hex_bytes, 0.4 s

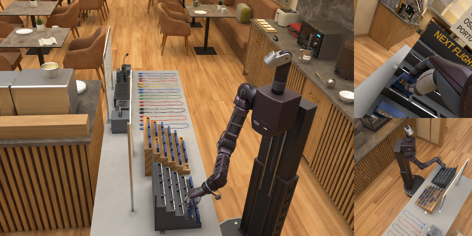R 118 1260 1140, -22 97 -14, -97 -24 -8, 8, tips 13 28 105, 21 49 106, 5 49 105, -9 36 47, -18 35 42. Base. Camera 1379, 2 54 84, 100 -4 0

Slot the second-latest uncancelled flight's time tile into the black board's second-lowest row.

7C58028797F0805862FFF800800800800800800800800800800800800800800800800800800
